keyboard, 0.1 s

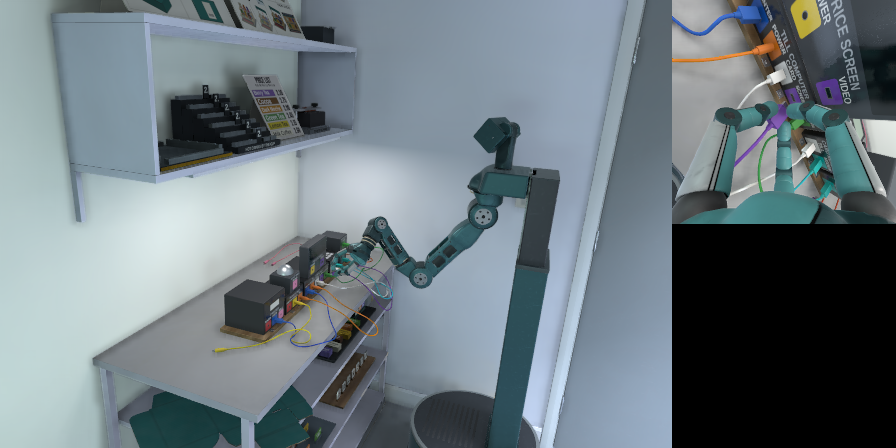R 31 747 1780, -74 67 6, -19 -30 93, 16, tips 0 -17 153, 11 6 151, -17 10 153. Base. Camera 1671, 1 30 95, 100 -4 0

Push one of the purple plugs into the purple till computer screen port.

> r1 i2 e4 l1 x15
